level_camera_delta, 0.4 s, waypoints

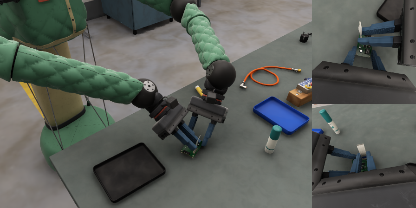R 98 598 526, 70 55 -45, -54 0 -84, 16. L 112 619 563, -36 76 -54, -84 0 55, 44. Camera 637, -1 65 76, 100 2 0

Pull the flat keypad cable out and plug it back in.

R499504500500501499496 L500503500500500500490
